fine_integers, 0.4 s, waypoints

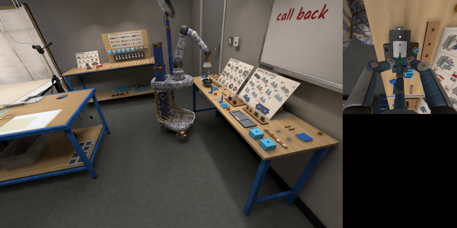R 387 30 845, 1 1 -100, 99 -13 1, 4, tips 0 -12 146, 9 5 146, -7 4 146. Base. Camera 429 -1674 1392, -25 81 -53, 97 24 -9
38657,3024,84499,-23612,-20711,-188,398,0,-1155,14611,927,513,14639,-674,398,14566,0,0,0

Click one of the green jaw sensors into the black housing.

34817,2440,82029,-23771,-20486,1,0,0,-277,14197,-57,-282,14037,112,-93,14080,0,-2,-1
